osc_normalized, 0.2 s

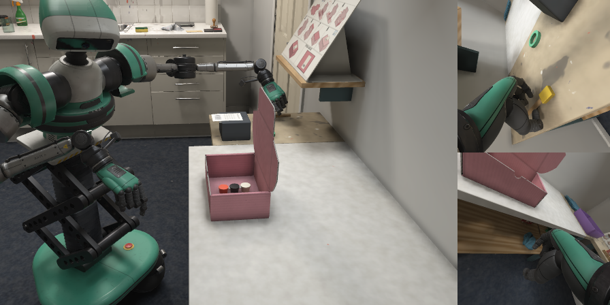R 490 -222 810, 9 0 -100, 99 8 9, 32, tips 15 15 125, 15 79 125, 7 44 74, -10 40 66, -21 39 59. L 546 658 816, 30 26 -92, -64 77 1, 17, tips 17 -24 106, 17 -69 108, 6 -43 74, -10 -40 66, -22 -39 60. Base. Camera 1152 -879 1415, -44 79 -43, 87 49 1

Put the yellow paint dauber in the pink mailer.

[0.000, 0.000, 0.000, 0.000, 0.000, 0.000, 0.33, 0.000, 0.000, 0.000, 0.000, 0.000, 0.000, 0.000, 0.000, 0.000, 0.000, 0.000, 0.000, 0.000, 0.000, 0.000, 0.023, 0.021, -0.080, 0.000, 0.000, 0.000, 0.64, 0.000, 0.000, 0.000, 0.000, 0.000, 0.000, 0.000, 0.000, 0.000, 0.000, 0.000, 0.000, 0.000, 0.000, 0.000, 0.000, 0.000, 0.000]
